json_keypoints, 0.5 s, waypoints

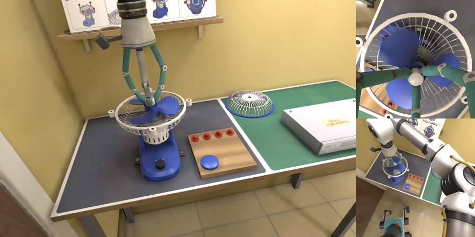R 621 -141 193, 0 -1 -100, 89 -46 0, 19, tips 0 -16 199, 15 7 199, -13 8 199. Base. Camera 182 62 454, 69 -45 -57, -59 -80 -8
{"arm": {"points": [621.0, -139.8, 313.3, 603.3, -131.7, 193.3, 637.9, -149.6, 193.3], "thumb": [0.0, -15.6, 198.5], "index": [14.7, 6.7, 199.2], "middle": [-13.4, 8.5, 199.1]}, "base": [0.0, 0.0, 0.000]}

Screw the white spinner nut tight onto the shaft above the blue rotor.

{"arm": {"points": [621.2, -140.3, 313.4, 624.0, -129.7, 193.3, 617.1, -152.7, 193.5], "thumb": [0.0, -2.1, 193.6], "index": [-7.7, -1.0, 190.8], "middle": [5.5, -3.8, 190.6]}, "base": [0.1, 0.0, 0.000]}
